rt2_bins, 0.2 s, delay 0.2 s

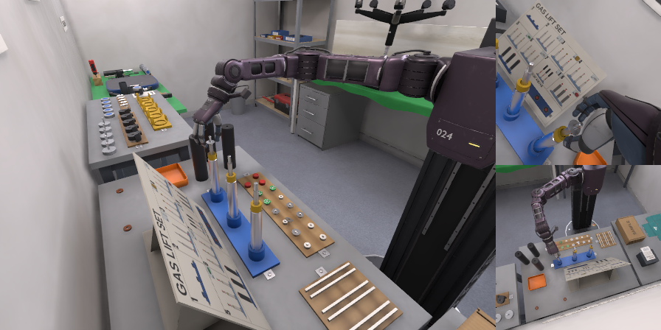R 585 -393 225, 0 2 -100, 97 26 0, 33, tips 13 16 105, 20 62 106, 5 62 105, -8 35 49, -18 35 45. Base. Camera 775 243 561, -37 -76 -54, -89 45 -2

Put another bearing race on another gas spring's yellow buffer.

0 128 127 142 128 128 128 145 128 128 128 128 128 128 128 128 128 128 127 129 129 127 130 128 128 128
